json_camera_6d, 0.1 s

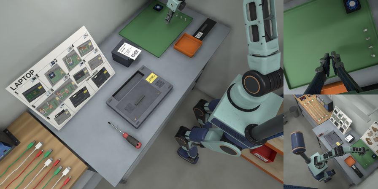R 162 -457 1123, -18 30 94, 65 -68 34, 8. Base. Camera 884, 0 -45 -89
{"arm": {"position": [0.162, -0.457, 1.123], "rotation": [-0.742, -0.667, 0.073, 0.647, -0.682, 0.341], "gripper": 0.008}, "base": [0.000, 0.000, 0.000]}

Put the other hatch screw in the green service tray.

{"arm": {"position": [0.178, -0.505, 1.147], "rotation": [-0.740, -0.670, 0.066, 0.648, -0.683, 0.335], "gripper": 0.000}, "base": [0.000, 0.000, 0.000]}
